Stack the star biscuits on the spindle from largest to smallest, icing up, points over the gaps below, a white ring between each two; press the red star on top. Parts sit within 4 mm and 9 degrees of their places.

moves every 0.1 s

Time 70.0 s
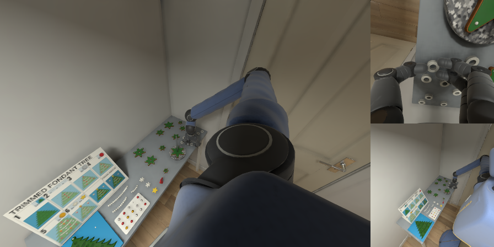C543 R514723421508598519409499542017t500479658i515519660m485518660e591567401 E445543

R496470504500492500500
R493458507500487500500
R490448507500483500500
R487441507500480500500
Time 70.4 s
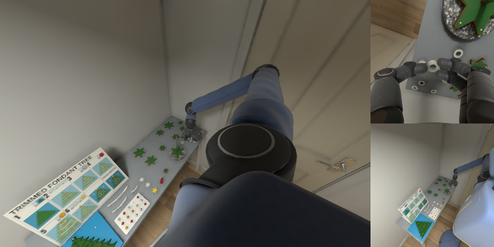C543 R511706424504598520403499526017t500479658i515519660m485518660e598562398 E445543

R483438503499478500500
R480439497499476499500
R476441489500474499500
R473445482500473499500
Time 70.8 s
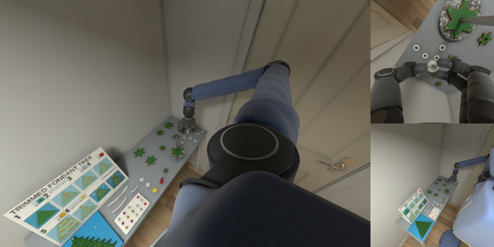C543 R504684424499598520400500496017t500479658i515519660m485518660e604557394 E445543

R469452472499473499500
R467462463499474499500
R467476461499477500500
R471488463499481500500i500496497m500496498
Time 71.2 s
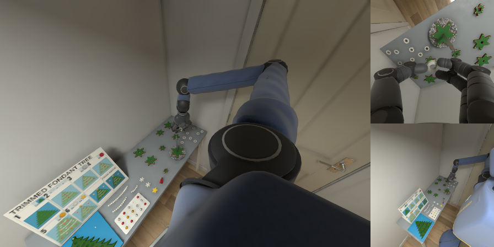C543 R491666412492598518409500458017t500479658i515519660m485518660e600557396 E445543

R479496472499487499500
R487498482499493500500
R494499490500497500500t500503499
R499499495500499500500t500502500i500497498m500497499
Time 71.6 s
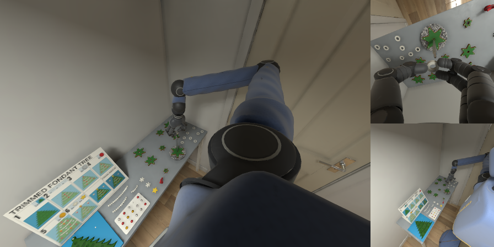C543 R483665402490598516417500444017t500479658i515519659m485518660e596559399 E445543

hold
hold
R501502495t500503498i500497498
R501507491t500505498i500495498m500496498
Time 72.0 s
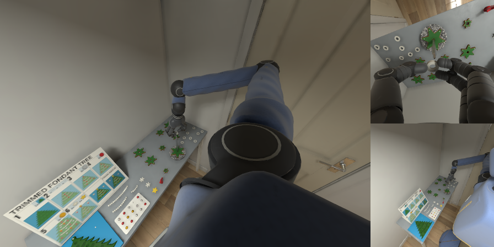C543 R483665402490598515417500444017t500479659i515519659m485517660e595559400 E445543

R501512492t500506497
R500515496i500494498m500495498
R500517498i500494497
R500518499
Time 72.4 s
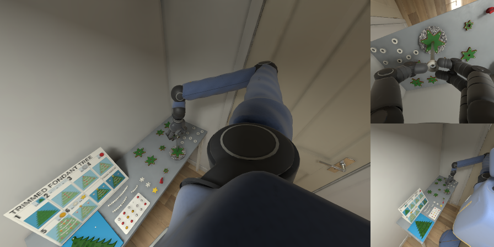C543 R483672400490598515417500444017t500479659i515519659m485517661e594560400 E445543

R500518499
R501519498501500501500
R500525497505500504500
R501534497508500506500t500506498m500494497
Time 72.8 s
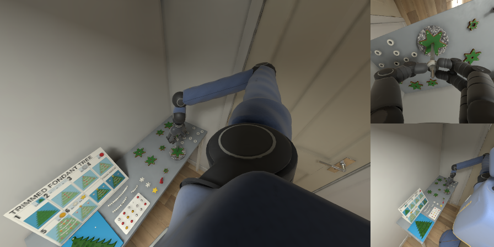C543 R483682400488598518417500444017t500479659i515519659m485517661e594562400 E445543

R501540497508500506500t500507497i500493496
R501543498506500505500t500508496i500492496m500493496e500505500
R500546498m500492496e493507504
R500546498
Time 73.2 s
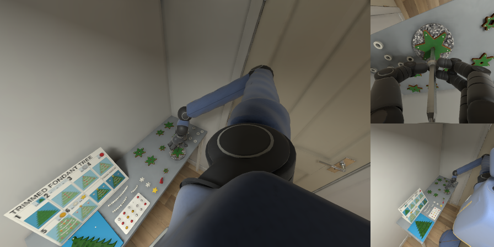C543 R483701400483595526417500444017t500479659i515519659m485517661e591565402 E445543

R500539499t500509496
R501530499
R501519498
R500512498t500506497i500494497m500495497
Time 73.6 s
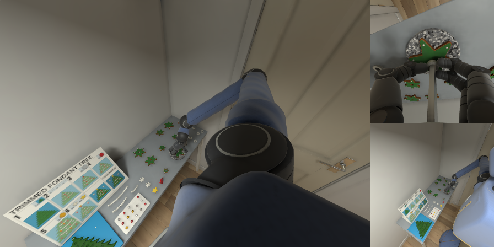C543 R484715400483595526417500444016t500479659i515519659m485517661e587570403 E445543

R500505498
hold
hold
hold
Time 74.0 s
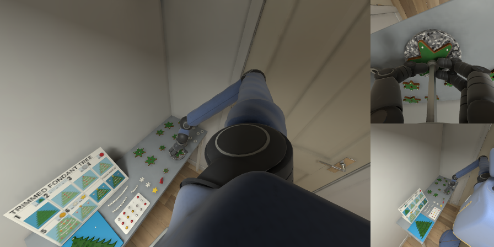C543 R484716400482595526417500444017t500479659i515519659m485517661e586570403 E445543

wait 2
R501499498
hold
Rm500494497
Rt500507497i500493497
Rt500508496m500493496
R501497498t500504498i500496498m500496498
R501495498t500499500i500499500m500499500
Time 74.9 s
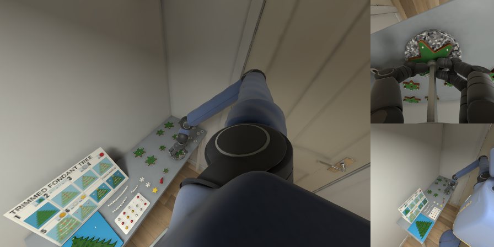C543 R484716400482595526417500444017t500479659i515519659m485517661e587570403 E445543

R500490498t500498500i500502500m500502500
R500485498t500497500i500503500m500503500
R500482498t500495500i500506500m500507499
R501481498t500488500i500514501m500514499
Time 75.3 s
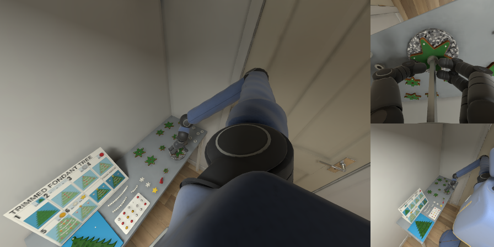C543 R484710400482595526417500444025t500475659i515523659m485522661e589568402 E445543

R501474498t500486502i500515504m500516502
R502462496i500511503m500512502
R498451500
R493446508
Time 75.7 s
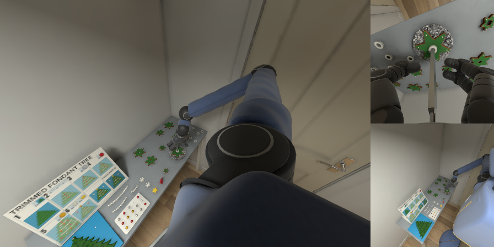C543 R483694400482595526418499443051t500462661i515535662m485535662e594564400 E445543

R484454521499498499500
R475467538497496497500
R469483551496494496500
R468497558495493495500e466503517
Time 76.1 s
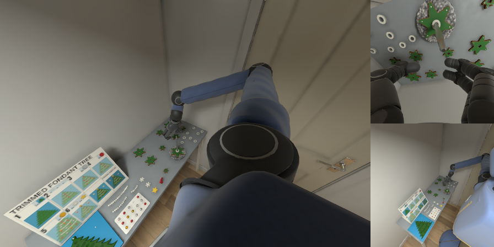C543 R473683418483597520422499438051t500462661i515535662m485536662e590562402 E445543

R471508560495492495500
R473513562495492495500
R478518561495492495500
R482522561496492495500
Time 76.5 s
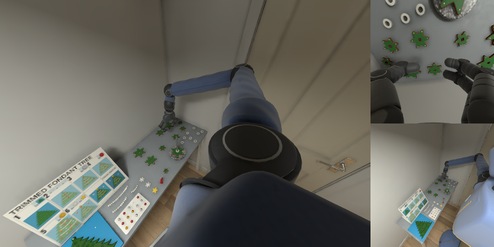C543 R464689440488599510429499430051t500462661i515535662m485536662e573565409 E445543

R487525562496492495500
R492528561497492495500e446515512
R497529557498492495500e446514510
R502528549498493495500e448515507
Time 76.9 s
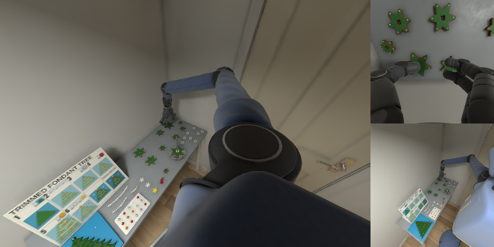C543 R461702469496600501439498421051t500462661i515535662m485536662e551570414 E445543

R505525537499495496500
R505519521500496497500
R504511508
R503504501
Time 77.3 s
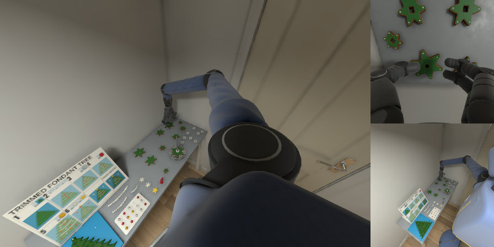C543 R462709477499600499442498418051t500462661i515535662m485536662e539575415 E445543

hold
hold
hold
R501506500500499500500
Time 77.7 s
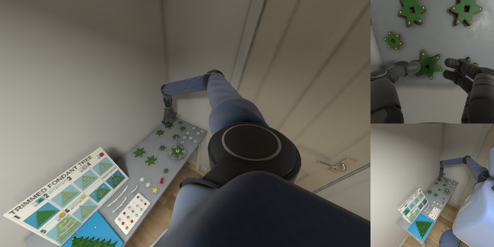C543 R462710478499600500442499418051t500462661i515535662m485536662e539575415 E445543

R502514501
R503522502500498500500
R504525502501498499500
R504522501501498499500
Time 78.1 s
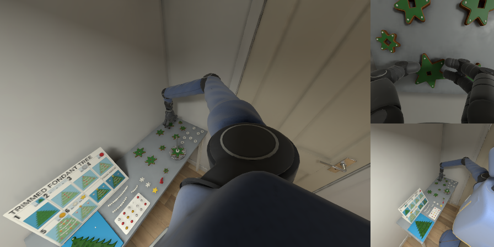C543 R464720479500600499445500417051t500462661i515535662m485536662e535580415 E445543

R501514499
R501505498
R501501498
Ri500502502
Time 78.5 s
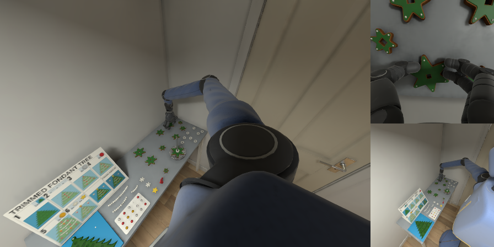C543 R464723479500600500445500416051t500462661i515535660m485536662e534582415 E445543

Ri500502503
R501499499
R501494499i500503504
R501488499501499500500
R501487500500493500500
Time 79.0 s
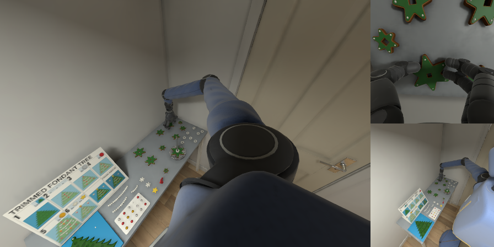C543 R464721479500600500446500416052t500462661i515537663m485536662e535581415 E445543

R502490501500486500500i500499499
R502495504500476500500
R502498507500469500500e484496500
R502499508501465500500
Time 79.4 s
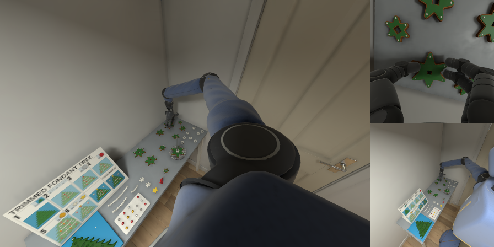C543 R465719481500600499476499403051t500462661i515536663m485536662e533578415 E445543

R503499508501465501500
R503499507500466500500
R503499506500467500500
R501499505501472500500
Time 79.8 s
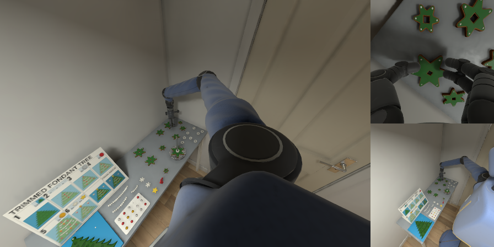C543 R466720485500600499527499404051t500462661i515536663m485536662e529576416 E445543

R502501503501479500500
R501505501500488500500
R501509500
hold
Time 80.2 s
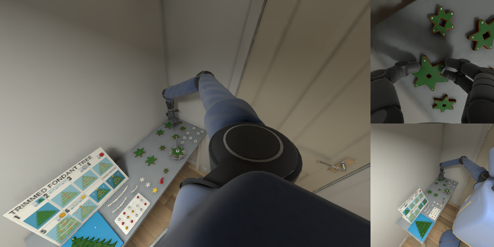C543 R466722487501600499546499411051t500462661i515536663m485536662e526577416 E445543

R500501498
R501498498
hold
hold
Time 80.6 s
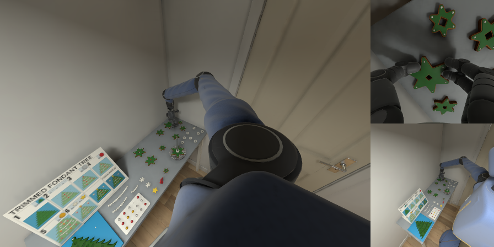C543 R466723487501600499546499411051t500462661i515536663m485536662e526577415 E445543

R500498498
hold
R500497498
R500497498
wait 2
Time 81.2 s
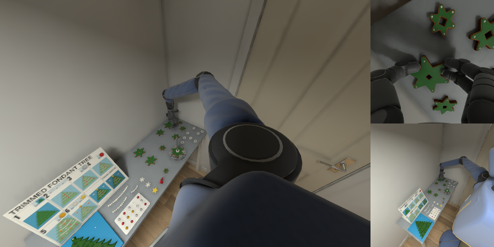C543 R466723486501600499545499411051t500462661i515536663m485536662e526577415 E445543

R500502498
R500505498
R501504498
R501501499
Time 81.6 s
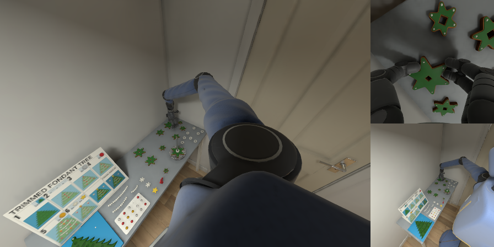C543 R466725487501600499546499411052t500462660i515536662m485536662e526578416 E445543

Ri500499500
hold
Rm500496498
R501499499t500502500i500498500m500499500
Rt500505499i500496499m500497499
Rt500508498i500494498m500495499
Rt500509498i500493499m500494499
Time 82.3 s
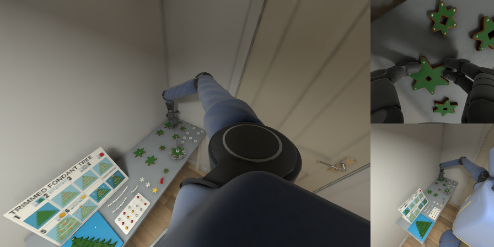C543 R466725487501600499546499411049t500464660i515535662m485535662e525578415 E445543

Ri500493498m500494498
hold
Rt500507497
Ri500494498
hold
R501497498
hold
R501496499
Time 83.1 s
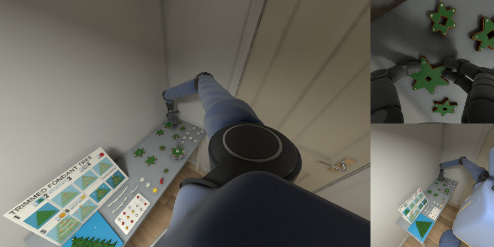C543 R466725486501600499546499411048t500464660i515534661m485534661e526578415 E445543

R500495499
R500494498
R500494498
R500494498
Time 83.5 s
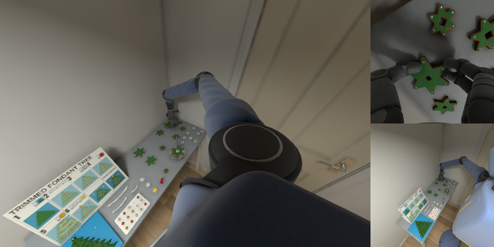C543 R466723487501600500545499411047t500465659i515534661m485534661e527577415 E445543

R500493498500501500500
R502488497500504500500
R504482494500509500500
R512474485500518501500e524488502
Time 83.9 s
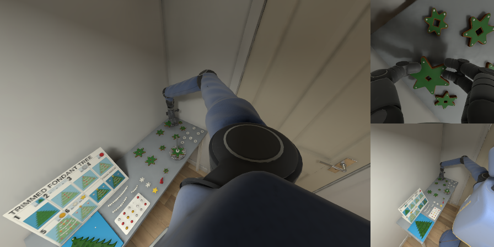C543 R467718485500600500536500407047t500465660i515534661m485534661e530575415 E445543

R520469476500526501500
R527471470500531501500
R530478466499533501500
R532485465499534501500
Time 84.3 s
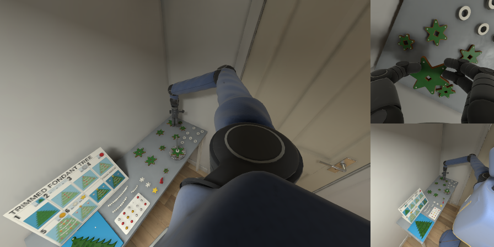C543 R478707473498600501491501400047t500465660i515534661m485534661e553569414 E445543

R532490466499534501500
R533495466499534501500
R534498466499535501500
R534502465499534501500
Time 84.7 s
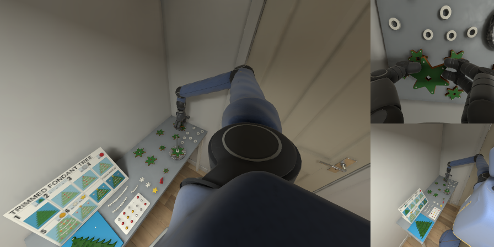C543 R492706458498600502443500418047t500465660i515534661m485534661e573567409 E445543

R533504466500534501500
R534507467500534500500
R534509468500534500500
R533510470500532501500
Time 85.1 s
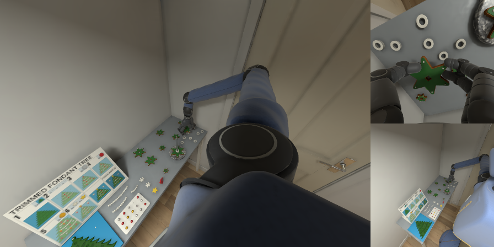C543 R506710445499600505411501455047t500465660i515534661m485534661e588565403 E445543

R531511472500529501500
R524509478500522500500
R515505485500514500500
R507501493500506500500
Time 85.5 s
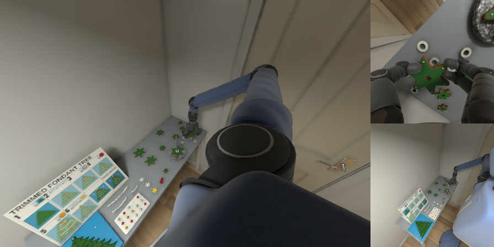C543 R514714437499600505402500482047t500465660i515534661m485534661e595563399 E445543

hold
hold
hold
hold
R503500493
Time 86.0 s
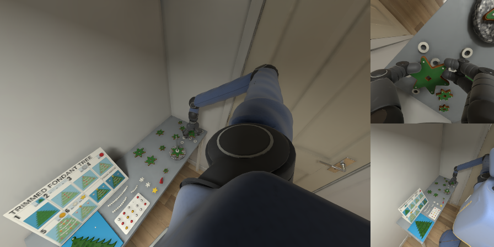C543 R515714437499600505402500483047t500465660i515534661m485534661e596563399 E445543

R507503485499500499500
R512507475498500497500
R514509468497499496500
R514510469497499496500
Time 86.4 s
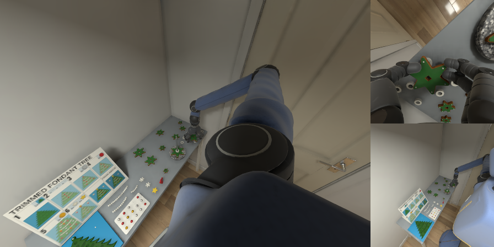C543 R519717428503600503402503482047t500465660i515534661m485534661e597563398 E445543

R511511476498500497500
R506510487499500498500
R502508495
hold
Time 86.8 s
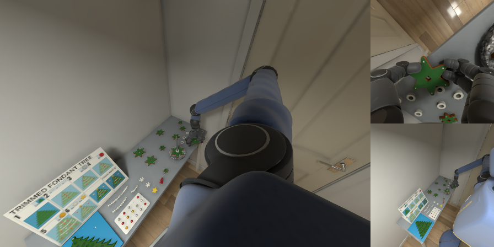C543 R522722422506600501402506481047t500465659i515534661m485534661e596565399 E445543

R500500499
hold
hold
R501497500t500504499i500498500m500498500
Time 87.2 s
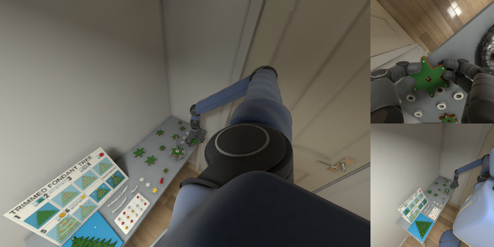C543 R522722422506600501402506482047t500465659i515533661m485534661e595565399 E445543

R501493500t500499500i500500501m500499500
R501488500t500498502i500502500m500501502
R500484499501500501500t500497504i500503501m500503505
R501486500504499502500t500496507i500507506m500505507
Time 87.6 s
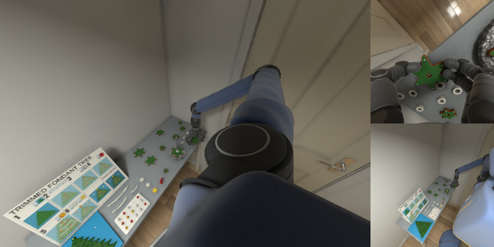C543 R522719423505600501402506482050t500463661i515534661m485535663e598563397 E445543

R501490501508498504500t500498504i500506507
R501493506515497508500t500499502m500502502
R501494509521496512500t500499500
R502493509522496513500t500499500i500499500
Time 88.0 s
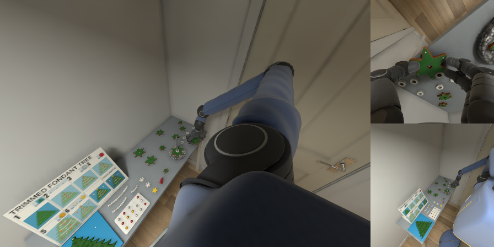C543 R522716427493597524403499477058t500460666i515541668m485539668e607558392 E445543

R502492508521496512500
R501493508519496511500t500499500m500501500
R501496507516497510500
R502498505512498508500
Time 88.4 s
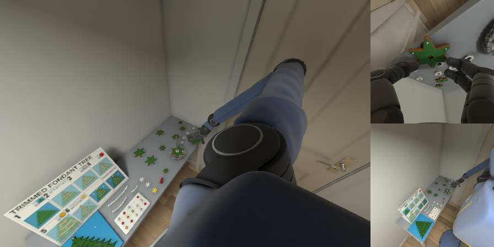C543 R522713431480587544404493472058t500459666i515540668m485540668e613553387 E445543

hold
hold
hold
R501504500501498500500t500499501i500501502m500501502
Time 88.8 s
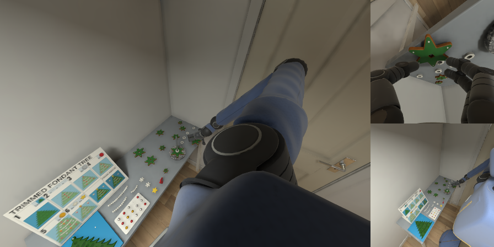C543 R523714432477584549405491470059t500459666i515540668m485540668e614553387 E445543

R502510501t500495510i500502508m500502508
R501512501t500495509i500503508m500503508
R501510499500499501500i500504507m500505507
Ri500503503m500503503
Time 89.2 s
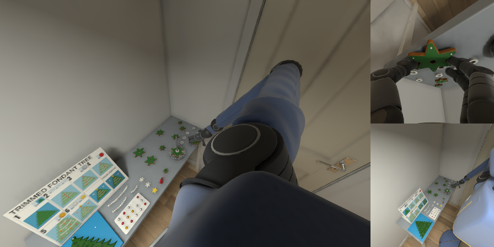C543 R523718432475584549406491468068t500454675i515544676m485544676e612555389 E445543

R500500498500500500500
Rt500499500
hold
hold
hold
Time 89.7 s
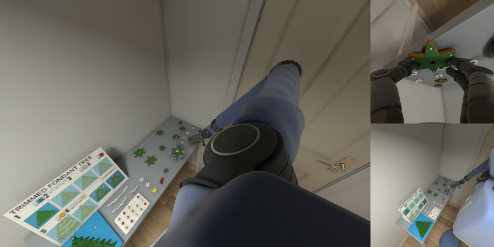C543 R523719432475584549406491468071t500452676i515546677m485546677e611556389 E445543

R501499500
hold
hold
hold
R499501501t500505493i500495493m500495493
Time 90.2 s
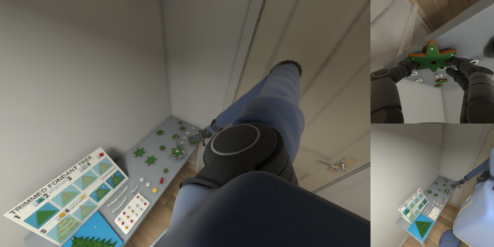C543 R523719432475584549406490468071t500452676i515546677m485546677e611556389 E445543

R498504502
R498503501t500505493i500496493m500496493
Ri500502502m500496492
R500498499t500500501i500501501m500497495
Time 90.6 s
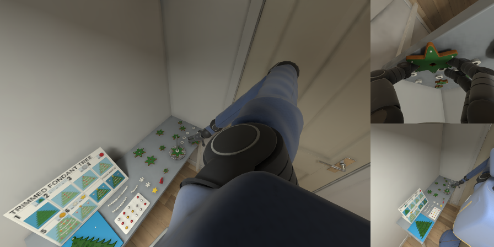C543 R522721433475584549406491468061t500457668i515543671m485540668e610557390 E445543

R501496499t500502502i500496500m500499502
R501495499t500505501i500492497m500499504
R500492499t500509499i500492497m500497503
R499487498i500493498m500496500
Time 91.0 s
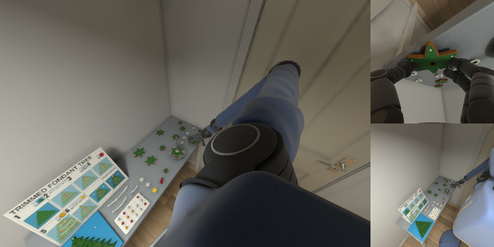C543 R523720433475584549406491468059t500458670i515541671m485538669e611556389 E445543

R498479496t500508497i500493497m500497498
R494464493i500492498m500498499
R490449490
R484439486i500491497m500499499e523480479
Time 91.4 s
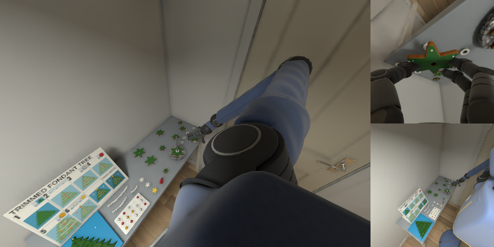C543 R521708432475584549406491468056t500460669i515543670m485534668e617549384 E445543

R479435482e522484479
R474435480500499500500e517488483
R469438478e509494491
R463444475500498500500
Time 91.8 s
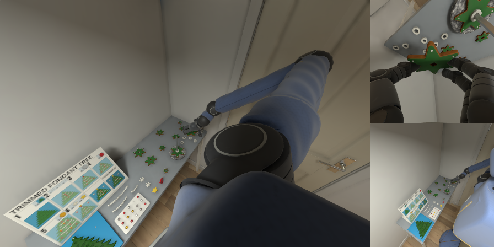C543 R509679424475584549406490468055t500460668i515542669m485533667e624544377 E445543

R457451472500496500500
R455465471500495499500
R455478472499496499500t500507497i500490498m500499499
R464490478
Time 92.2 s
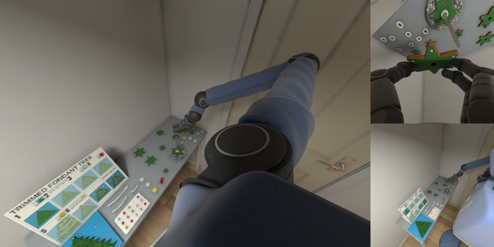C543 R494664414472583547408491462055t500460668i515542669m485533667e617548384 E445543

R476497485500499500500
R488500492
hold
hold
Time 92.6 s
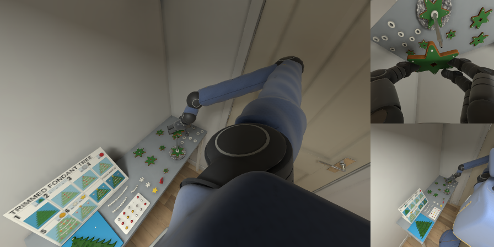C543 R485663409472584547408491461054t500461667i515542669m485532666e612552389 E445543

hold
hold
hold
R498501493499500501500
